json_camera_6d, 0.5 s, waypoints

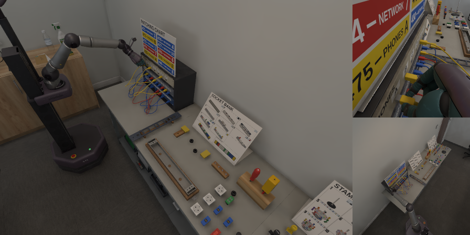R -267 -448 1597, 47 42 78, 56 53 -63, 1, tips 15 37 124, 16 60 126, 7 45 63, -10 43 56, -22 41 51. Base. Camera 1842, 2 -71 -70
{"arm": {"position": [-0.267, -0.448, 1.597], "rotation": [0.680, -0.733, -0.017, 0.561, 0.535, -0.632], "gripper": 0.001, "thumb": [0.015, 0.037, 0.124], "index": [0.016, 0.060, 0.126], "middle": [0.007, 0.045, 0.063], "ring": [-0.010, 0.043, 0.056], "little": [-0.022, 0.041, 0.051]}, "base": [0.000, 0.000, 0.000]}

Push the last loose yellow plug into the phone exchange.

{"arm": {"position": [-0.257, -0.456, 1.606], "rotation": [0.677, -0.735, -0.018, 0.564, 0.535, -0.629], "gripper": 0.000, "thumb": [0.022, 0.067, 0.110], "index": [0.022, 0.028, 0.110], "middle": [0.007, 0.045, 0.063], "ring": [-0.010, 0.043, 0.057], "little": [-0.021, 0.041, 0.051]}, "base": [0.000, 0.000, 0.000]}
